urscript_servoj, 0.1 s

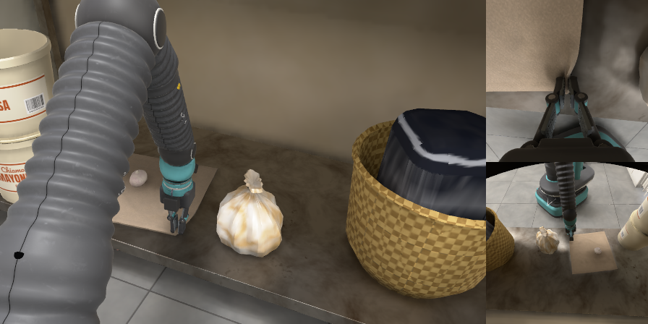R joints -59 50 102 5 28 2, 340 489 167, -3 3 -100, 79 -61 -4, 6. Torso joints 20. Camera 156 -227 870, 36 74 -57, 91 -41 5
servoj([-1.0345, 0.8678, 1.7766, 0.0862, 0.4916, 0.0402])
rq_move(238)
set_torso([0.020])

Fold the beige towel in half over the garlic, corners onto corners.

servoj([-1.0365, 0.8585, 1.7776, 0.0839, 0.5006, 0.0437])
rq_move(234)
